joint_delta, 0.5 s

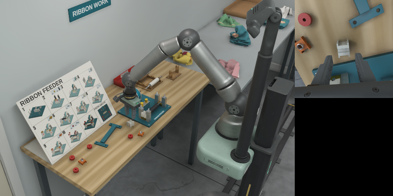R joints -8 39 17 100 -15 44 -49, 540 184 74, 0 0 -100, 99 -16 0, 39. Torso joints 558. Base. Camera -328 1265 1174, 47 -67 -58, -81 -58 1

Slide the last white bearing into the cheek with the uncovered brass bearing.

R496523496505488469495500
